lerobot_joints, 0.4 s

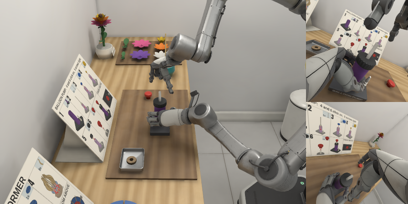R joints 116 19 -120 90 89 -69 135, 699 11 225, 0 0 -100, 72 -69 -1, 72, tips 9 -10 133, 17 109 135, 7 47 81, -11 43 71. L joints 31 27 -56 93 -18 -43 138, 701 11 82, 43 -75 -50, -87 -49 0, 70, tips 12 -8 134, 25 -93 136, 7 -94 136, -11 -95 132. Torso joints 721. Base. Camera 569 1084 906, 12 -81 -58, -99 -14 -2
{"right_j1.pos": 115.5, "right_j2.pos": 18.5, "right_j3.pos": -120.2, "right_j4.pos": 90.4, "right_j5.pos": 89.0, "right_j6.pos": -68.8, "right_j7.pos": 135.3, "right_grip.pos": 69, "right_thumb_x.pos": 8.8, "right_thumb_y.pos": -9.8, "right_thumb_z.pos": 133.0, "right_index_x.pos": 16.6, "right_index_y.pos": 108.9, "right_index_z.pos": 135.3, "right_middle_x.pos": 6.9, "right_middle_y.pos": 47.1, "right_middle_z.pos": 81.3, "right_ring_x.pos": -10.8, "right_ring_y.pos": 43.5, "right_ring_z.pos": 70.8, "left_j1.pos": 30.6, "left_j2.pos": 27.0, "left_j3.pos": -56.2, "left_j4.pos": 92.7, "left_j5.pos": -18.1, "left_j6.pos": -42.7, "left_j7.pos": 137.9, "left_grip.pos": 67, "left_thumb_x.pos": 11.6, "left_thumb_y.pos": -7.8, "left_thumb_z.pos": 133.7, "left_index_x.pos": 25.1, "left_index_y.pos": -93.2, "left_index_z.pos": 135.7, "left_middle_x.pos": 6.9, "left_middle_y.pos": -93.8, "left_middle_z.pos": 135.5, "left_ring_x.pos": -10.9, "left_ring_y.pos": -94.6, "left_ring_z.pos": 131.7, "t1.pos": 721.4, "forward.pos": 0.0, "left.pos": 0.0, "turn_left.pos": 0.0}

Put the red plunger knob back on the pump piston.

{"right_j1.pos": 113.7, "right_j2.pos": 32.0, "right_j3.pos": -125.8, "right_j4.pos": 107.1, "right_j5.pos": 60.0, "right_j6.pos": -61.5, "right_j7.pos": 143.5, "right_grip.pos": 53, "right_thumb_x.pos": 10.0, "right_thumb_y.pos": 1.6, "right_thumb_z.pos": 133.5, "right_index_x.pos": 16.0, "right_index_y.pos": 96.4, "right_index_z.pos": 135.6, "right_middle_x.pos": 7.0, "right_middle_y.pos": 47.2, "right_middle_z.pos": 80.3, "right_ring_x.pos": -10.4, "right_ring_y.pos": 43.7, "right_ring_z.pos": 70.6, "left_j1.pos": 30.7, "left_j2.pos": 26.8, "left_j3.pos": -56.3, "left_j4.pos": 92.5, "left_j5.pos": -18.1, "left_j6.pos": -42.7, "left_j7.pos": 137.9, "left_grip.pos": 67, "left_thumb_x.pos": 11.9, "left_thumb_y.pos": -7.7, "left_thumb_z.pos": 133.7, "left_index_x.pos": 25.1, "left_index_y.pos": -94.1, "left_index_z.pos": 135.6, "left_middle_x.pos": 7.0, "left_middle_y.pos": -93.6, "left_middle_z.pos": 135.5, "left_ring_x.pos": -10.9, "left_ring_y.pos": -94.5, "left_ring_z.pos": 131.8, "t1.pos": 721.5, "forward.pos": 0.0, "left.pos": 0.0, "turn_left.pos": 0.0}
